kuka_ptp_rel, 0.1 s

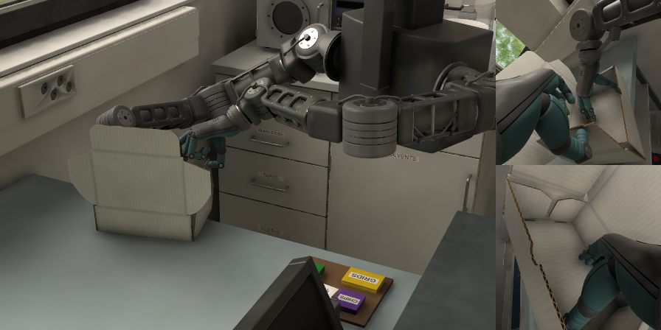R joints 39 43 -29 81 86 -84 -63, 573 -285 15, 2 3 -100, 20 98 3, 96, tips 15 -10 122, 21 106 124, 4 105 126, -12 106 122. L joints 94 1 -98 103 37 -73 81, 467 -201 137, 31 -6 -95, -81 51 -30, 30, tips 16 -16 107, 16 -78 108, 6 -44 75, -10 -40 66. Torso joints 270. Base. Camera 1294 1048 859, -55 -71 -43, -79 62 -1

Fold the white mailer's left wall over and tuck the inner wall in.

R: GRIP(86.3)
L: PTP_REL {A1 0.19, A2 1.90, A3 0.39, A4 4.37, A5 0.34, A6 -2.66, A7 1.20}
L: GRIP(36.4)
L: SET_thumb({thumb_x -1.4, thumb_y 6.3, thumb_z 8.4})
L: SET_index({index_x -1.0, index_y -8.0, index_z 12.0})
